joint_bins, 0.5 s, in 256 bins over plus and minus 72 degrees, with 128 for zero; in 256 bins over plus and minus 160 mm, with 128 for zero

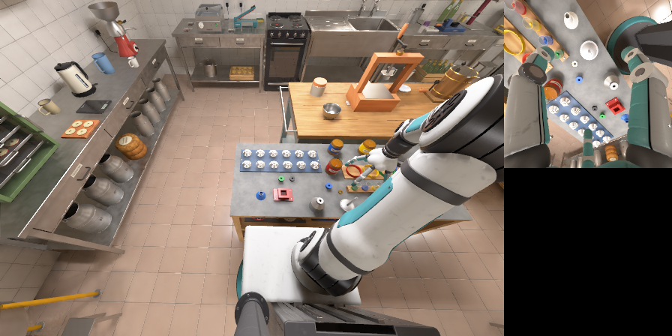R joints 41 18 114 0 48 -130, 419 -309 295, 0 0 -100, 1 100 0, 158, tips 0 -87 147, 82 -27 147, 51 71 147, -51 71 147, -82 -27 147. Torso joints 805. Base. Camera 12 187 929, 55 2 -83, 3 -100 0

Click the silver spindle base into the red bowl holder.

130 132 129 128 122 134 198 128 138 128 115 133 128 120 117 128 136 117 128 141 133 128 128 128 128 128
